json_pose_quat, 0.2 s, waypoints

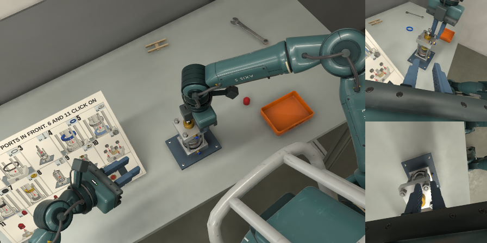R 466 -36 154, 1 1 -100, -100 7 -1, 18. L 422 180 223, 30 -83 -47, -94 -34 0, 28. Base. Camera 43 138 1019, 46 -14 -88, -47 -88 -11
{"right": {"position": [0.466, -0.036, 0.154], "rotation": [0.007, -0.682, 0.731, -0.002], "gripper": 0.018}, "left": {"position": [0.422, 0.180, 0.223], "rotation": [0.295, 0.703, -0.492, 0.420], "gripper": 0.028}, "base": [0.000, 0.000, 0.000]}

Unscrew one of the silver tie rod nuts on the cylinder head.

{"right": {"rotation": [0.007, -0.683, 0.731, -0.002], "gripper": 0.000}}
